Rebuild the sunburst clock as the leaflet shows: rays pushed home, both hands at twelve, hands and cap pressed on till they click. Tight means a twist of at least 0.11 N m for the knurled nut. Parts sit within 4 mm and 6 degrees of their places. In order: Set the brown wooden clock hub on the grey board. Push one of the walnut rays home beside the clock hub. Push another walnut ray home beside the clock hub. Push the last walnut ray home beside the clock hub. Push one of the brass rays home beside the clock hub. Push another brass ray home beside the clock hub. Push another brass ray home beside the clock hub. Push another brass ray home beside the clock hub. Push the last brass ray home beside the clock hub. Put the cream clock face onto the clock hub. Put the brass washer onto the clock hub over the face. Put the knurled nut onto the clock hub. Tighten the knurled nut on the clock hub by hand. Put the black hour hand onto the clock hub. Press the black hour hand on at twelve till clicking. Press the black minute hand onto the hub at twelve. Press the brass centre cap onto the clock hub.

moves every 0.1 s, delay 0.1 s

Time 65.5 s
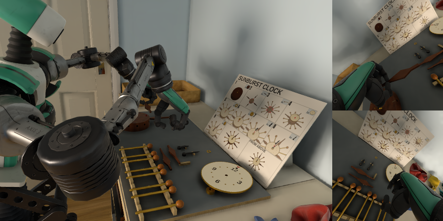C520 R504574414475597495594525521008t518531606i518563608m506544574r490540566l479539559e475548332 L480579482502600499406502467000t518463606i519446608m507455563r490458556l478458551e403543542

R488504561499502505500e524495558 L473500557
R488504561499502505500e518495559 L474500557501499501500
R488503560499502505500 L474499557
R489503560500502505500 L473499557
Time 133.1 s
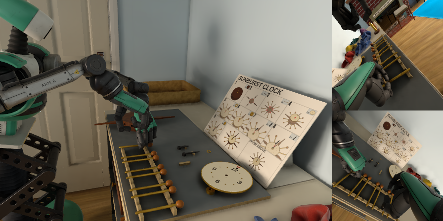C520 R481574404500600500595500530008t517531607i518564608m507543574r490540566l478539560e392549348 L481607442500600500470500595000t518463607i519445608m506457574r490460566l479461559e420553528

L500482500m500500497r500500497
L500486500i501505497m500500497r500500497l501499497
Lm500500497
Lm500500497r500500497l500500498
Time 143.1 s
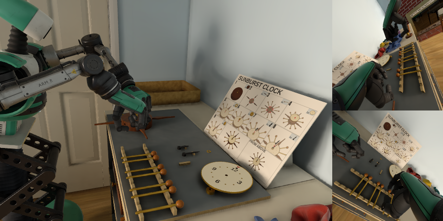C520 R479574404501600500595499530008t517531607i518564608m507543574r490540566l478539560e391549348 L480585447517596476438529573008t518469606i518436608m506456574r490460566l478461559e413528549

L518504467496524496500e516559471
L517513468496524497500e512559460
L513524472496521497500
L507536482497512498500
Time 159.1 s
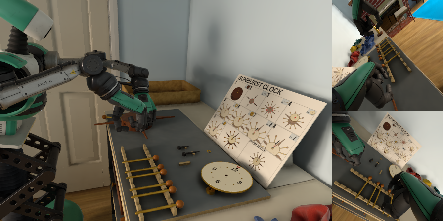C520 R479574404501600501596499530008t517531607i518564608m507543574r490540566l478539560e390549348 L480595451500600500470500595007t517469606i518437607m507457574r490460566l479461560e419546537

hold
hold
B500497500
B501488500
B501475500
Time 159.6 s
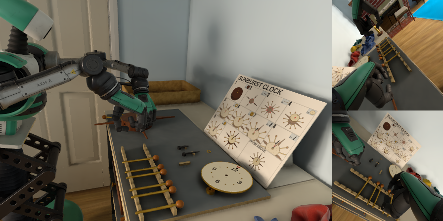C520 R479574404501600500596499530008t517531607i518564608m507543574r490540566l478539560e390549347 L480595451500600500470500595007t517469606i518437607m507457574r490460566l479461560e419546537

B501462500
B501455500
B501453500
B501456500
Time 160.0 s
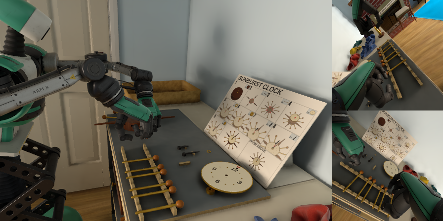C520 R485575386500600501596499530008t517531607i518564608m507543574r490540566l478539560e396549330 L486595433500600500470500595007t517469606i518437607m507457574r490460566l479461560e425546520

B501464500
B501476500
hold
R498498503499500500500
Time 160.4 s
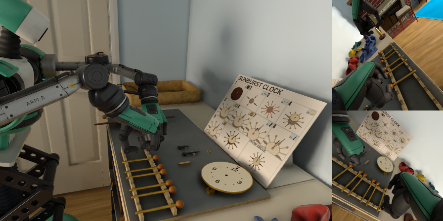C520 R489575375500600501596499530008t517531607i518564608m507543574r490540566l478539560e399549321 L490596423500600501470499595007t517469606i518437607m507457574r490460566l479461560e428546510

hold
hold
hold
hold
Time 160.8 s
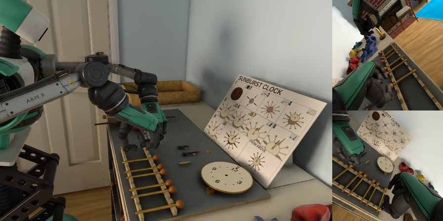C520 R488574376500600500596500530008t517531607i518564608m507543574r490540566l478539560e400549320 L489595424500600500470500595007t517469606i518437607m507457574r490460566l479461560e429546510

hold
hold
L498507498
L496515494
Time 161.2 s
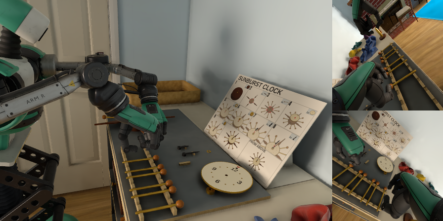C520 R488574376500600500596500530008t517531607i518564608m507543574r490540566l478539560e400549320 L490595424500600500470500595007t517469606i518437607m507457574r490460566l479461560e429546510

L494522491
L493524491500501500500
L495522493
L496518495e500516498
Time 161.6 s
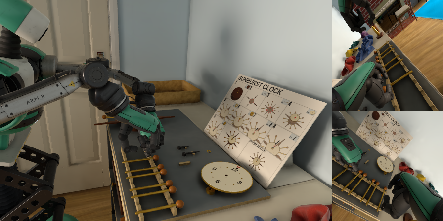C520 R488574376500600500596500530008t517531607i518564608m507543574r490540566l478539560e400549320 L487604421500600500471500596007t517469606i518437607m507457574r490460566l479461560e429550509

L499513498e499514499
L499511499
L500505500
hold
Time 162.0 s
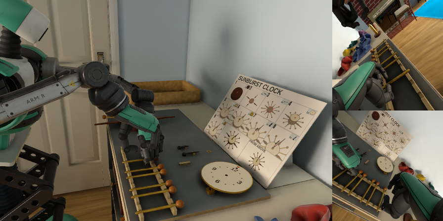C520 R488574376500600500596500530008t517531607i518564608m507543574r490540566l478539560e400549320 L487610420500600500471500596007t517469606i518437607m507457574r490460566l479461560e429555508

hold
hold
hold
L500500499
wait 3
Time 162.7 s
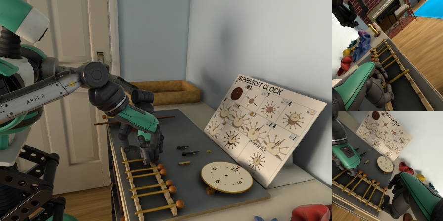C520 R488574376500600500596500530008t517531607i518564608m507543574r490540566l478539560e400549320 L487610419500600500471500596007t517469606i518437607m507457574r490460566l479461560e429555508

Lt500497500i500502500
Lt500495500i500505500
hold
Li500505500
Lt500503500i500505500
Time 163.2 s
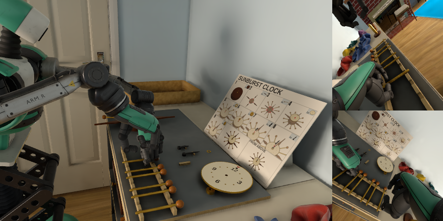C520 R488574376500600500596500530008t517531607i518564608m507543574r490540566l478539560e400549320 L487610420500600500471500596001t517465606i518441608m507457574r490460566l479461560e429555508

hold
Li500505500
Lt500501500i500503500
Lt500497499i500502499m500500499r500500499l500500499
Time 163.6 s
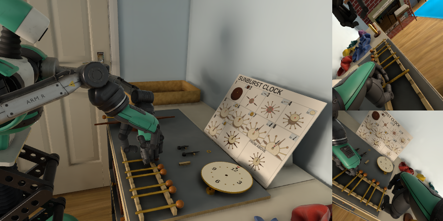C520 R488574376500600500596500530008t517531607i518564608m507543574r490540566l478539560e400549320 L487610419500600500471500596002t517468606i519446608m507457574r490460566l479461560e429555508

Lt500498500i500502500m499500500r499500500l501500500
Lt500495500i500502500
Lt500496500m500500501
Lt500499499i500501499
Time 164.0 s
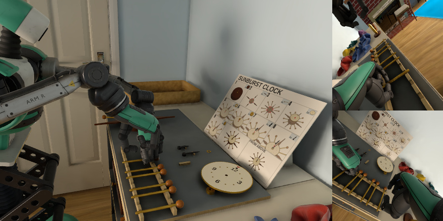C520 R488574376500600500596500530008t517531607i518564608m507543574r490540566l478539560e400549320 L487610419500600500471500596000t517466606i519448608m506457574r490460566l479461560e429555508

Lt501497498i501503498m500500498r500500498l500500498
L500499499t501496498i501505497m500500497r501500497
L500495500t501495498l501500497
L500490500i501505497m500500497r500500497l501499497
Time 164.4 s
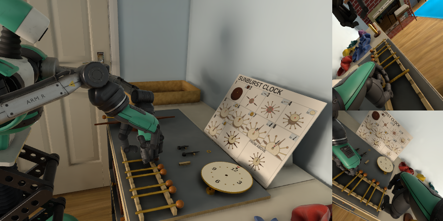C520 R488574376500600500596500530008t517531607i518564608m507543574r490540566l478539560e400549320 L487610419500600500471500596000t517465606i519448608m506457572r490460564l479461558e429555508

L500485500m500500497r500500497
L500482500m500500497r500500497l500500498
L500481500m500500497r500500497l500500498
L500483500
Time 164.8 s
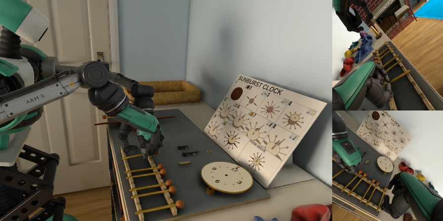C520 R488574376500600500596500530008t517531607i518564608m507543574r490540566l478539560e400549320 L487604419500600500471500596000t518465606i520448608m506457569r490460561l479460555e429553508

L499489500m500500497r500499497l500499498
hold
L500499500m500500497l500499498
Lm500499498r499499498l500499498
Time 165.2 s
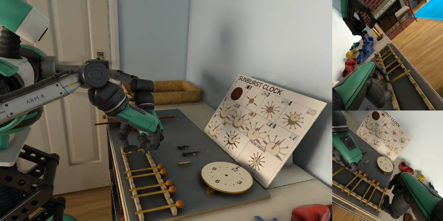C520 R488574376500600500596500530008t517531607i518564608m507543574r490540566l478539560e400549320 L487600419500600500471500596000t518465606i520448608m506457565r490459558l479460553e429551508

hold
hold
R501501509500499500500 L499491500m500499499r500498499
R503503519501497501500 L499481501
R505506534502494501500 L500468506499499500500e499482506
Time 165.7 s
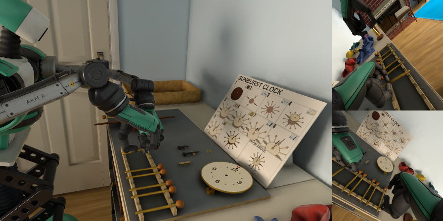C520 R489574377500600500595500530008t517531607i518564608m507543574r490540566l478539560e400549320 L487599419500600500471500596000t518465606i520448608m506456564r490458556l478459551e429550508

R507508544503492501500 L499463515499497501500
R508509554503490501500 L497471533499492501500
R509509559503490502500 L495485550499487501500
R510510562504490502500 L495495561499484501500e480492554
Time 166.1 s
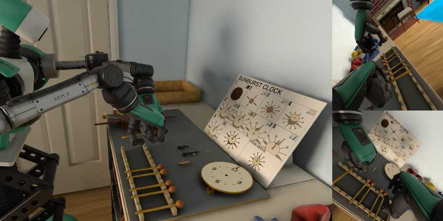C520 R492577394498600504592500540008t517531607i518564608m507543574r490540566l478539560e412547323 L486587425500600499466501594000t518465606i520448608m506455563r490457556l478459551e428544515

R510510562504490502500 L495499563499484502500e476493551
R510511560504489501500 L494500562500484502500e474494546
R509510559504489501500 L494500561500484502500e471497543
R509511560504490501500 L494500561500484502500e469499540
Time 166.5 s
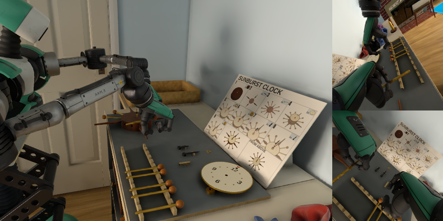C520 R496582419494600508585501553008t517531607i518564608m507543574r490540566l478539560e431546332 L485585450498600498446501584000t518465606i520448608m506455563r490457556l478459551e418541536

R510510561504490502500 L494500562499484503500e468500536
R510511561503489502500 L494500562499485502500e468500532
R510510560503489502500e532501545 L494500562499485502500e466500530
R510511560503490502500e529502548 L493500561499485502500e465502526
